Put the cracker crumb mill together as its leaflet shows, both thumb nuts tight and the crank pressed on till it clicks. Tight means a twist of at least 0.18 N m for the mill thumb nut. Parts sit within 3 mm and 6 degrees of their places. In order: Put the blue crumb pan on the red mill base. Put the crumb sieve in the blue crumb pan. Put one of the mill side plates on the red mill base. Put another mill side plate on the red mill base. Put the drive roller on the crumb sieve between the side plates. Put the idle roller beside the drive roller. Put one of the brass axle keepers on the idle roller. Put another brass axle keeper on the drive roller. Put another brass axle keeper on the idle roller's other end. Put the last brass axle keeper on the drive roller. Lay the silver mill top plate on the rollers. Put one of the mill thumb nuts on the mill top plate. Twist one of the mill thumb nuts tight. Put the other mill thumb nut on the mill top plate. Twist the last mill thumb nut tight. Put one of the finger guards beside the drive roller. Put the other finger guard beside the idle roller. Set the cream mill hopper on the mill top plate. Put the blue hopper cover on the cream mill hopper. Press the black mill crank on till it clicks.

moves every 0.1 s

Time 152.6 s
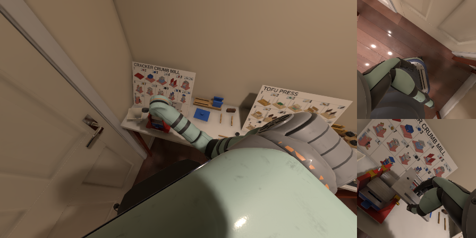C557 R484638348501600499526500596028t512520604i518560605m504561605e537622290 L437738245534551579525414544080t513510603i518411604m503410605e441626201 E471557

R457499502e470487513
R465504502e481487517
R480508502500501501500e492492514
R492509501
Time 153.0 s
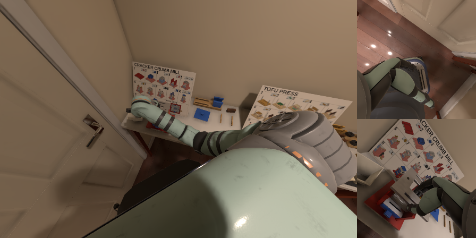C557 R469640349502600500527500596028t513520604i518560605m504561605e527617296 L437738245534551579525414544080t513510603i518411604m503410605e441626201 E471557

R499505500
hold
hold
hold
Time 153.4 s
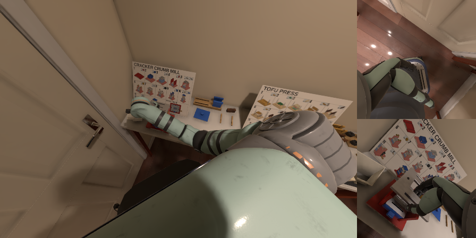C557 R468642349501600500527500596028t513520604i518560605m504561605e527617296 L437738245534551579525414544080t513510603i518411604m503410605e441626200 E471557

hold
hold
R502498499
R502498499501500500500
R502498499
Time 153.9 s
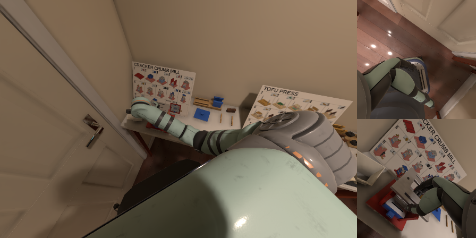C557 R468642349501600500527500596028t513520604i518560605m504561605e528617296 L437738245534551579525414544080t513510603i518411604m503410605e441626200 E471557

hold
hold
hold
R501499499501500498500
R501501499502500497500
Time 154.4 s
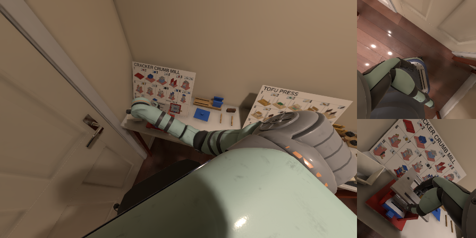C557 R468642349502600501527499596028t513520604i518560605m504561605e528617296 L437738245534551579525414544080t513510603i518411604m503410605e441626200 E471557

R501502499
R501502499501500498500
R501501499t505532487m500486494
R501501500
